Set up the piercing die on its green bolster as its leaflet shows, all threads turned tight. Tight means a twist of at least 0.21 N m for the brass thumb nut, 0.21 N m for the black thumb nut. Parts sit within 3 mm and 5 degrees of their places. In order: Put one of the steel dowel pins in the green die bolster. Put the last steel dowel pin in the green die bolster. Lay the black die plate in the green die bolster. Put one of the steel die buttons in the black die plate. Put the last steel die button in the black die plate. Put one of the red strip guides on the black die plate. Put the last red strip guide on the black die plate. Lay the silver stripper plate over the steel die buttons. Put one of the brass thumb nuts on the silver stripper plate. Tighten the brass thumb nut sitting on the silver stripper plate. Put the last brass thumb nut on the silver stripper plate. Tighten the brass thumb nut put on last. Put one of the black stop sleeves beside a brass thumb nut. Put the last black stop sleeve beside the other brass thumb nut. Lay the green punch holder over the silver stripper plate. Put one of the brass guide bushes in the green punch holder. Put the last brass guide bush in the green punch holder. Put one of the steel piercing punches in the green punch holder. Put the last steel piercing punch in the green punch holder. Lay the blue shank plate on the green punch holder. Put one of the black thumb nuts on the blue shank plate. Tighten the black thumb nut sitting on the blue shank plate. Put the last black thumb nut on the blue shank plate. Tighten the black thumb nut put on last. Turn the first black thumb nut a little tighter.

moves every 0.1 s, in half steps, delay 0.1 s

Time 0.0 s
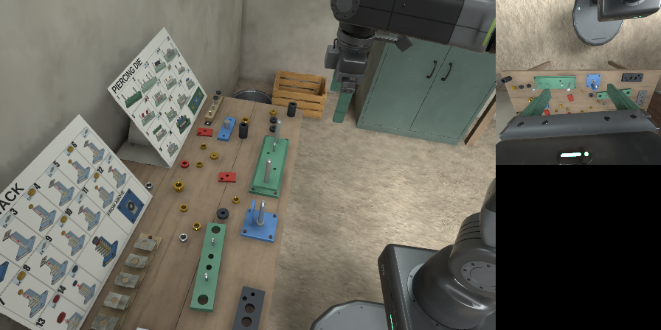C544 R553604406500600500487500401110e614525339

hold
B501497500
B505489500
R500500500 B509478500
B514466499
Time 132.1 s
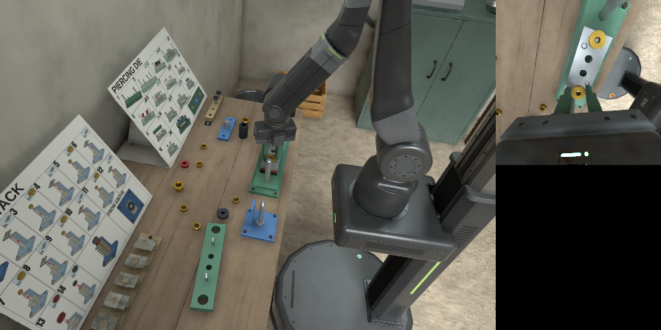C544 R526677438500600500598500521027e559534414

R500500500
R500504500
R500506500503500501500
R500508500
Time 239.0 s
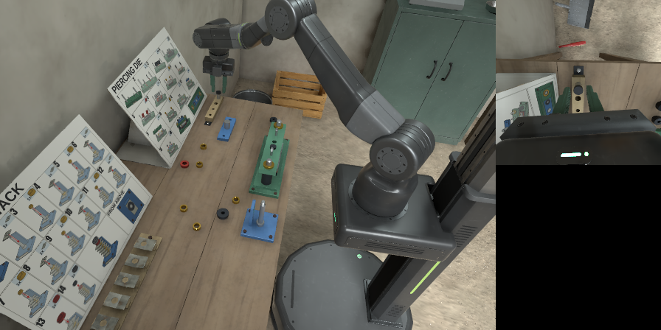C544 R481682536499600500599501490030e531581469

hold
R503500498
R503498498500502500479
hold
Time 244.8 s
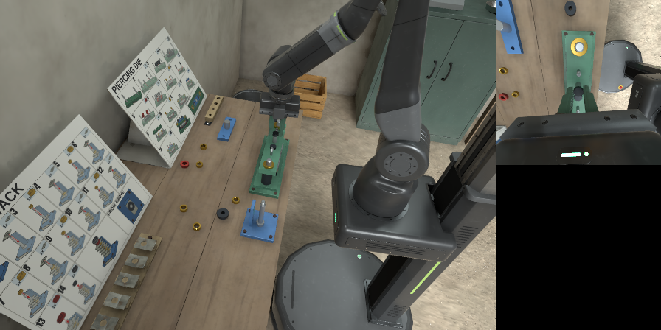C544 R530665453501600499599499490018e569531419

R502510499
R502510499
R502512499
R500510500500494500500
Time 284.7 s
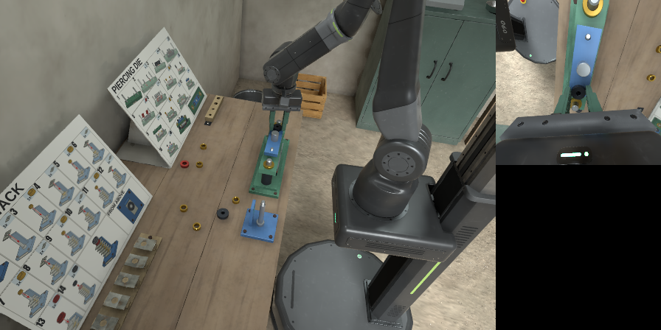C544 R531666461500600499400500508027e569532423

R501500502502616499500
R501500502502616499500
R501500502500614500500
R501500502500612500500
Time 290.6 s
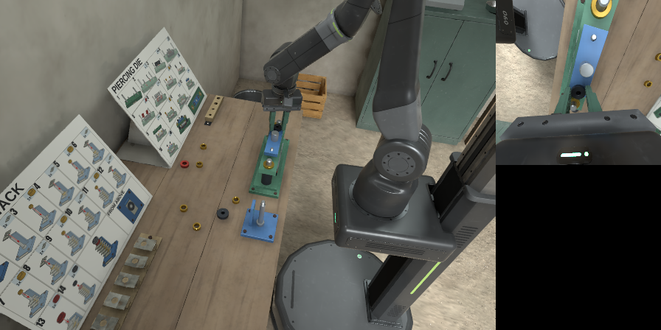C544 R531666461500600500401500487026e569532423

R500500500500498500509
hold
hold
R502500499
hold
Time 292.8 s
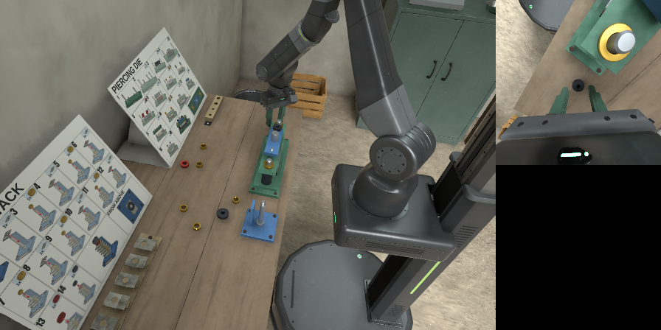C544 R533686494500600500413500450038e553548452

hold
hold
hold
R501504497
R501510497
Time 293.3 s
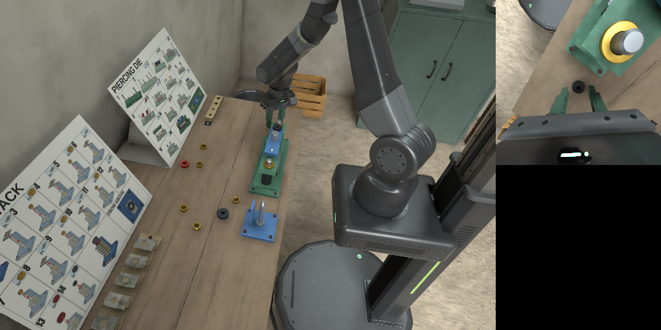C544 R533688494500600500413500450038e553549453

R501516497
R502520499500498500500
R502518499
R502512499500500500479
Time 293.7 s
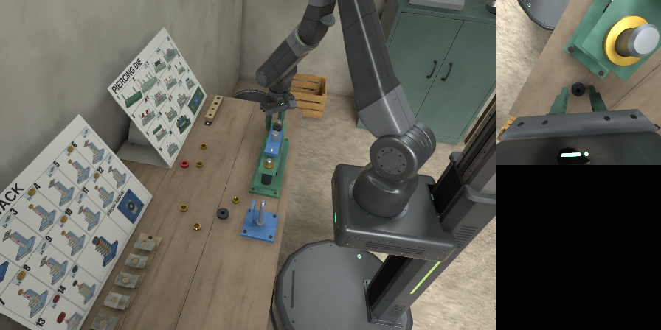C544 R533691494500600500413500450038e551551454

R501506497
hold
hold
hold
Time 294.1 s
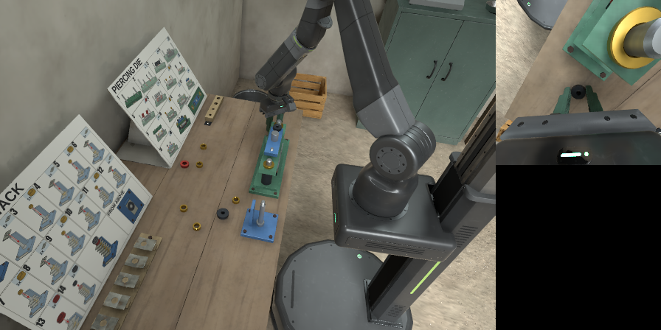C544 R533693494500600500413500450027e550552455

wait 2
R502492499
R501482497500498500500
R494464490500486500500
R483450480500470500500
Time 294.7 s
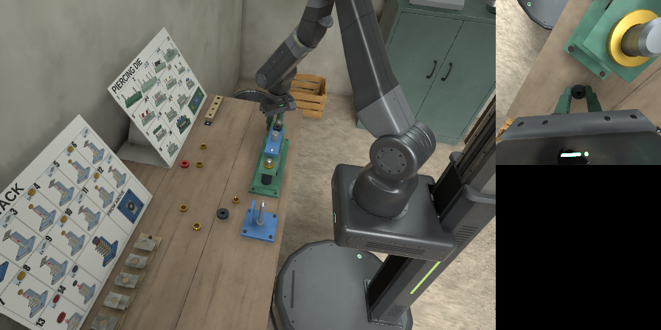C544 R533692495500600500414500450027e551551455

R475450471500452500500
R470458464500440500500
R468462461500436500500
R469462458500436500500
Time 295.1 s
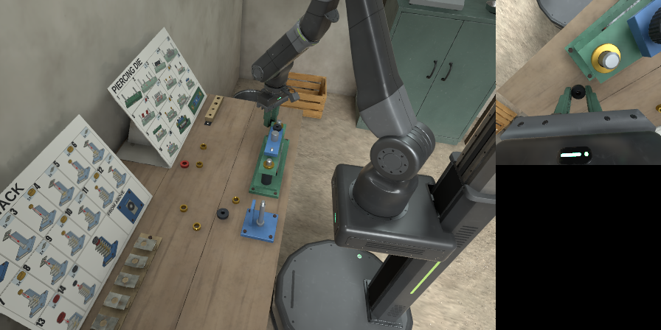C544 R528682489500600500435500424027e553545446

R472462456500434500500
R476462454500434500500
R477462453500436500500
R480462453500436500500
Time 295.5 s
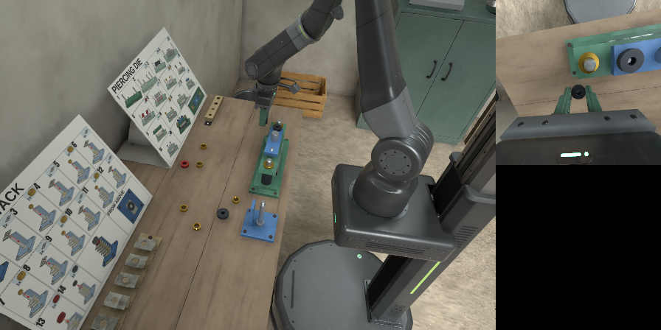C544 R521674480500600500478500402027e555541437

R483462451498434501500
R490462450498434501500
R494462449500436500500
R497464447500436500500
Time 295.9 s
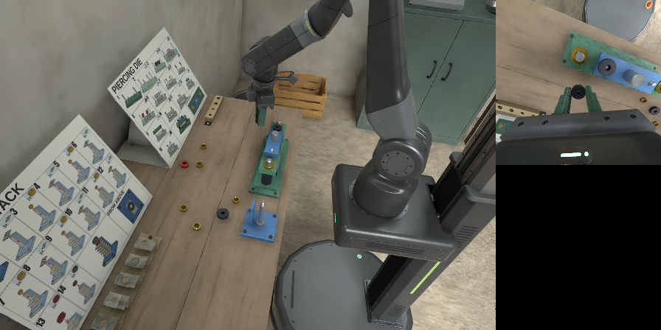C544 R518667471500600500521500402027e560536428

R500464448500436500500
R505464447500436500500
R510472449500434500500
R511478450500434500500
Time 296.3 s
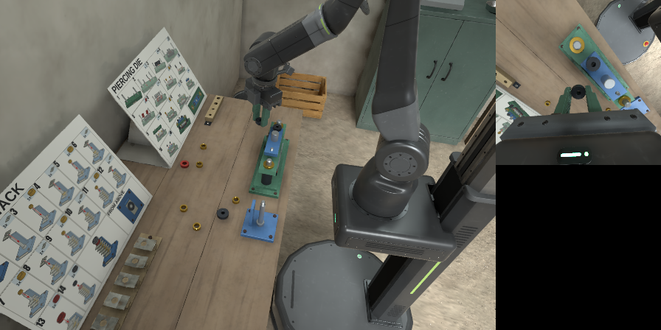C544 R517659459500600501569500428027e567532420

R515482453500436500500
R519484452498436501500
R522488453497434499500
R523496455499436498500
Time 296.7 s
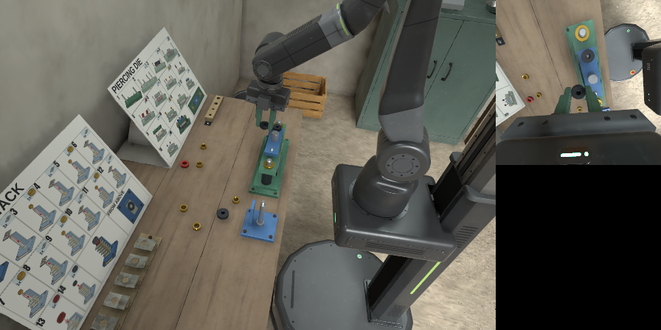C544 R520655448500600501595501469027e575529414

R523514457500440500500
R523532462500446500500
R516538476500464500500
R506534491500484500500
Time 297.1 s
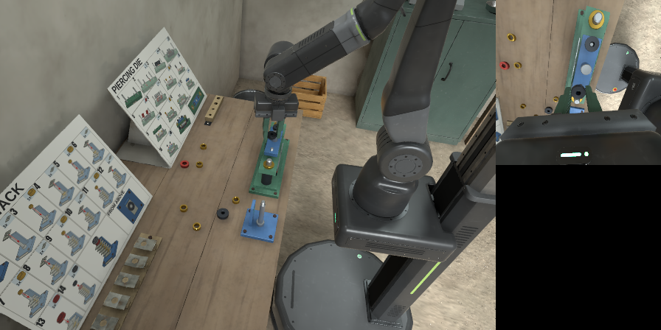C544 R525657439500600500599500514027e578528411

R502520499
R502506499
hold
hold
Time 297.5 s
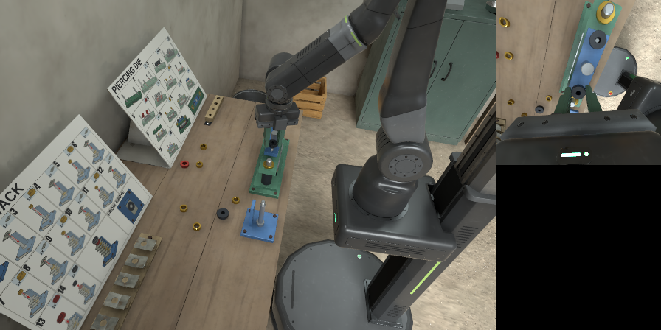C544 R526662438500600500598500521027e574529411

hold
R502502499
R502506499498500501500
R502508499
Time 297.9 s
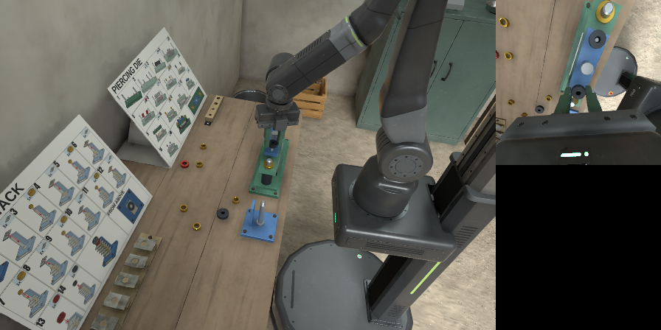C544 R526663438500600500598500521027e574529411

R500508500
R500508500
R502508499
R502504499
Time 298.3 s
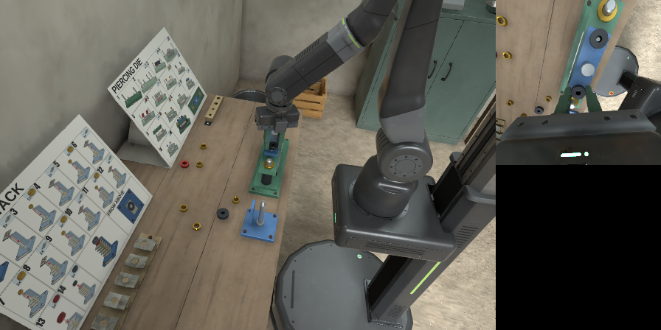C544 R526665438500600500598500521027e572529412

hold
hold
R502502499500528500500
R502502499500560500500
R502502499500588500500
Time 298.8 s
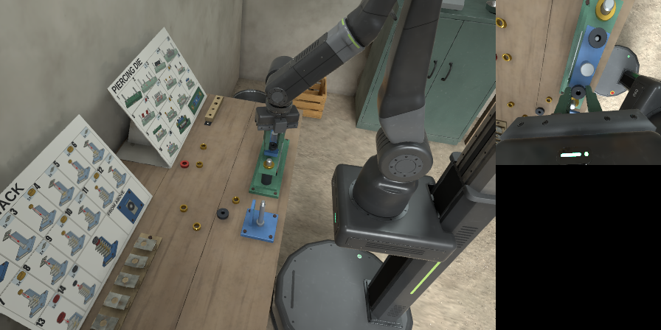C544 R526665438500600500598500518027e572529412

R502502499500606500500
R502502499500614500500
R502502499500614500500
R500502500500614500500
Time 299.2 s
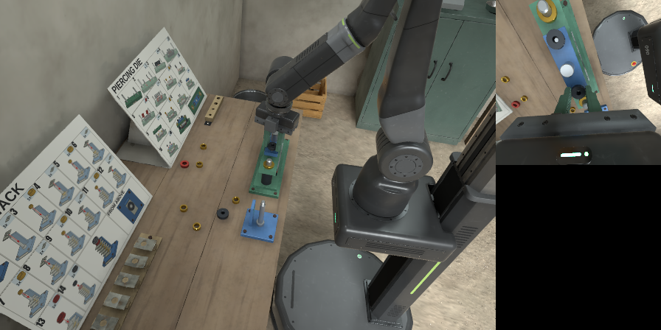C544 R526665438500600500583500444027e572529412

R500502500500616500500
R500502500500616500500
R500502500500616500500
R500502500500616500500
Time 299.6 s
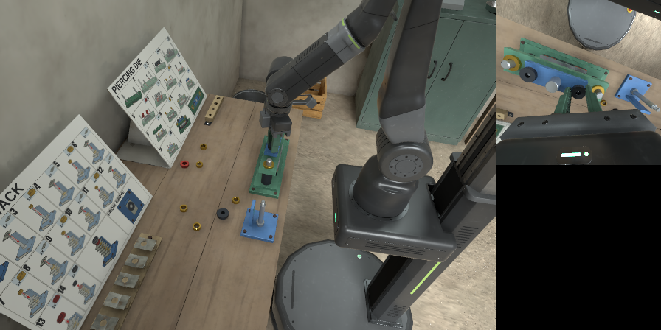C544 R526665438500600500512500401027e571530412

R500502500500616500500
R500502500498616501500
R500502500498616501500
R500502500500616500500
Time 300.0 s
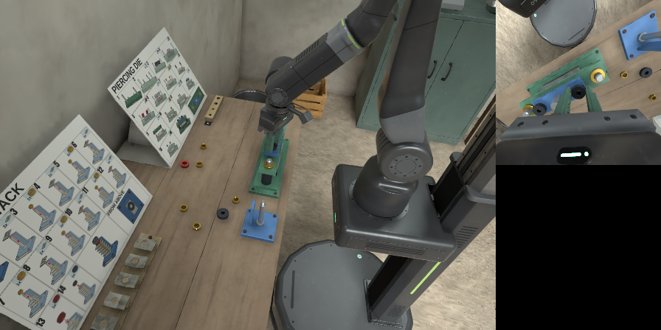C544 R526665438500600500433500426027e571530412

R500502500500614500500
R500502500500614500500
R500502500500616500500
R500502500500616500500
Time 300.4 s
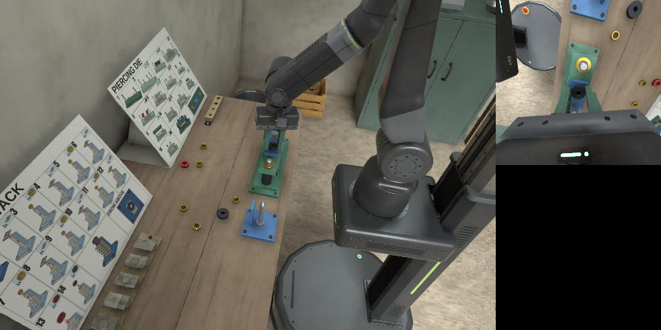C544 R526665437500600500400500490027e571530412

R500502500500616500500
R500502500500616500500
R502502499500614500500
R502502499500600500500
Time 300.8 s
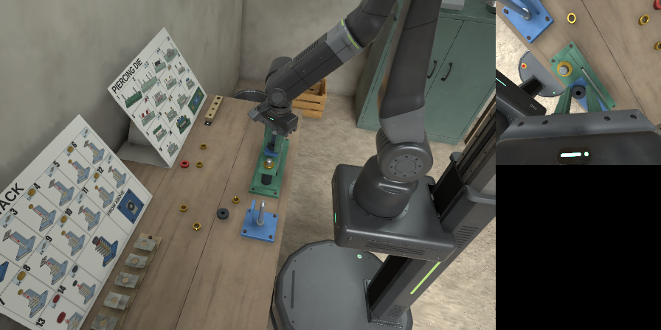C544 R526665438500600500435500576027e571530412

R502502499500580500510
R502502499500556500508
R502502499500528500500
R502502499500486500500
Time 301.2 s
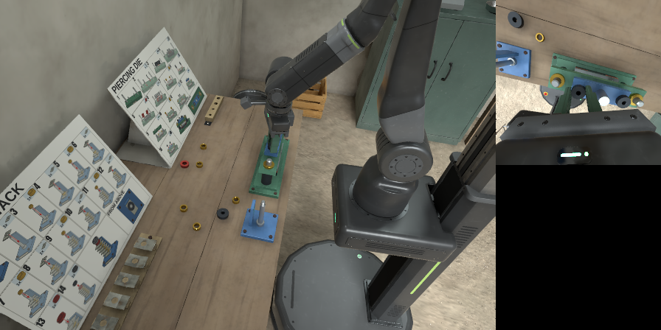C544 R526665438500600500490500599027e571530412

R502502499500448500500
R500500500500416500500
R500498500500396500500
R500498500500386500500
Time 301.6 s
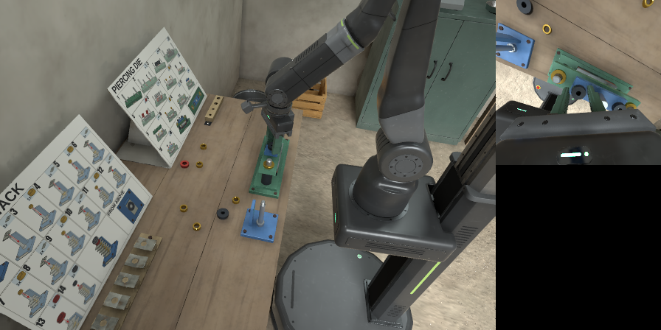C544 R526665437500600500458500591035e571530412

R502500499500384500500
R502500499500384500500
R500500500500386500500
R500498500500386500500
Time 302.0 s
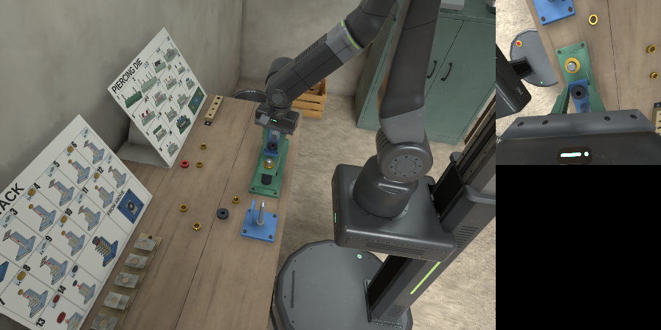C544 R526665437500600500404500528035e571530412

R500498500500384500500
R502500499500384500500
R502500499500384500500
R502500499500384500500
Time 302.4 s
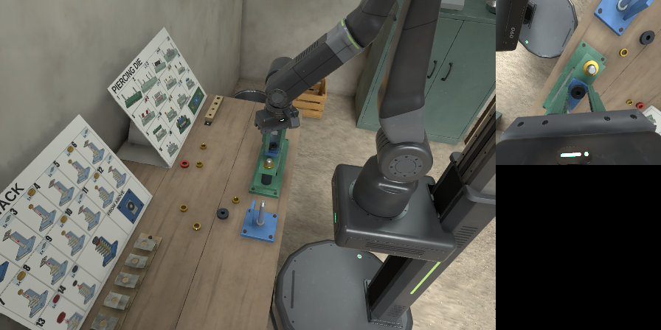C544 R526665437500600500416500446035e571530412

R500498500500386500500
R501498502500386500500
R501500502500384500500
R502500499500384500500
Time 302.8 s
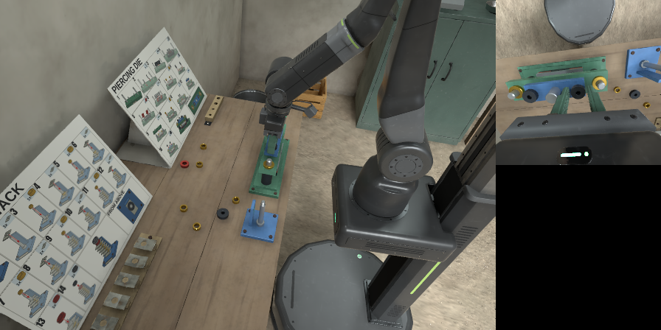C544 R526665437500600500476500403035e571530412

R502500499501386502500
R502498499501386502500
R500498500502384499500
R500498500502384499500
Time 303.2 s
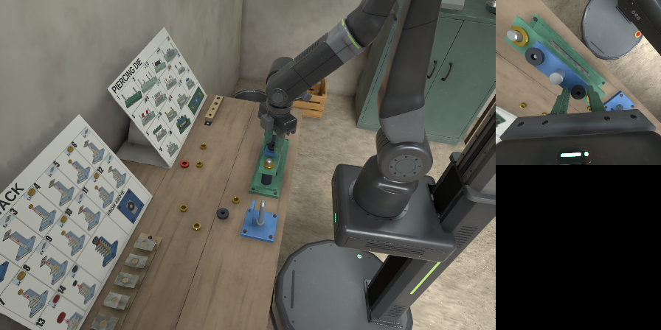C544 R526665438499600500566500425035e571530412

R500500500500384500500
R502500499500386500500
R502500499500386500500
R502498499500384500500
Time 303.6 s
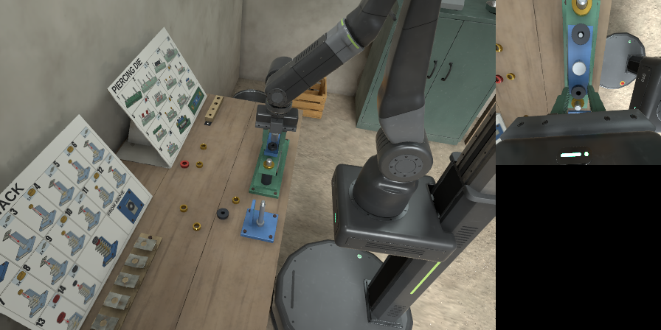C544 R526665438500600500600500502035e571530412

R500498500500386500500
R500500500501402502500
R500500500500420500483
R502498499500446500500
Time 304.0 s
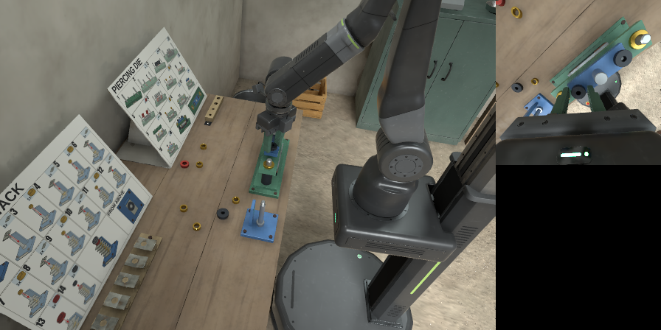C544 R526665438500600500573500568035e571530412

R502500499500468500500
R502500499500486500500
R500500500500496500500
hold
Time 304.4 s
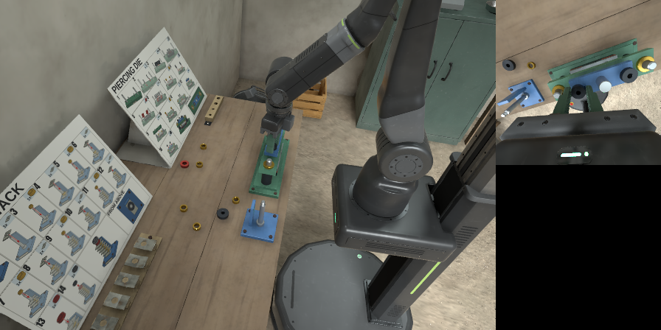C544 R526665437500600500544500590027e571530412

hold
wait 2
R500498500500528500500
R500498500500560500500
R500498500500588500500
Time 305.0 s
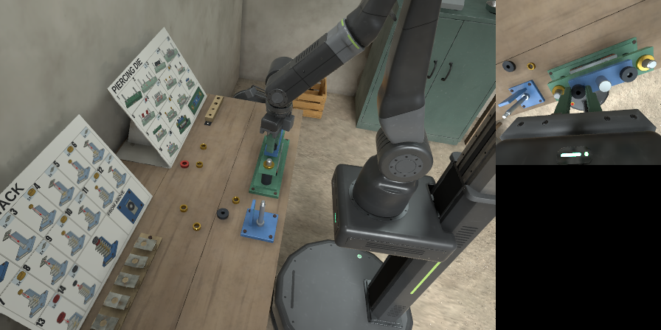C544 R526665438500600500551500586026e571530412

R500498500500606500500
R500498500501612502500
R500498500501614502500
R500498500498616501500
